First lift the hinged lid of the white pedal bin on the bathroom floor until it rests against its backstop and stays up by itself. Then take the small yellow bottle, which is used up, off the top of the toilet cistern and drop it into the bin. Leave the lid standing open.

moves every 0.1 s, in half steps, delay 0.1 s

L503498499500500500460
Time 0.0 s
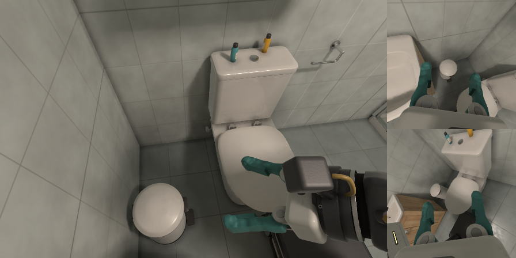C555 R660581367425559530557535574072e699484310 L515569271427561529540504592072e605482275

L500508507503500499460
R503498499 L496524517507498497460
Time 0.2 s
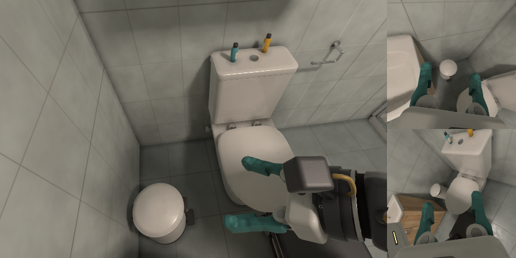C555 R660581367425559530557535574072e699484310 L515569271427561529540503592072e605482275

R503498499 L491548532512494493500
L487572549516490489460
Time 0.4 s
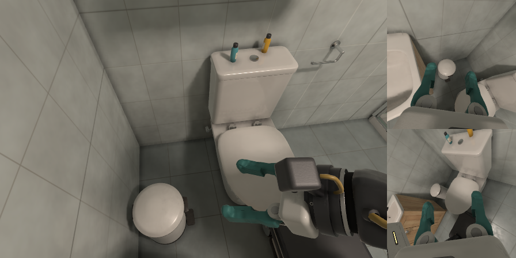C555 R660581367425559530557535574072e699484310 L514572274427562531539500592042e603482275

L487590561516488486468
L487596565511488486500
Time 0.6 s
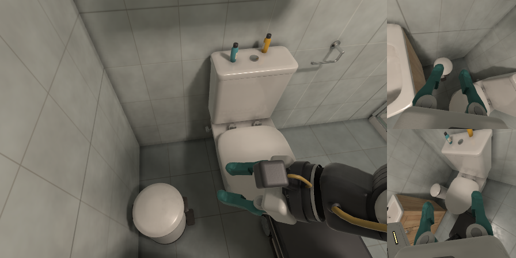C555 R660581367425559530557535574072e699484310 L513580279429563532535493593022e596483276

L488596563509486487500
L490596560503486488500
